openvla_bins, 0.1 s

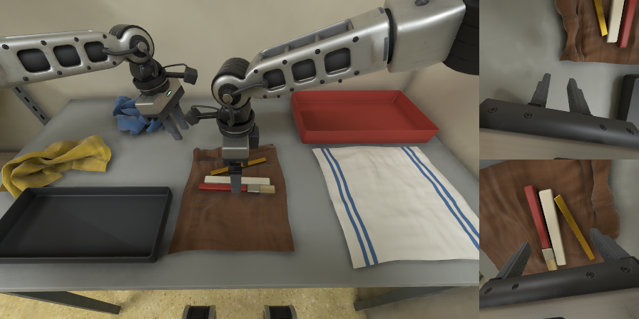R -8 19 476, 0 66 75, 0 -75 66, 102. L -152 -75 525, 21 64 73, -25 76 -60, 30. Base. Head 0 49. Camera 416, 0 -66 -75

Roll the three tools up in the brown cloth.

128 131 131 129 128 128 243 128 128 128 128 128 128 69 128 128 128 128 128
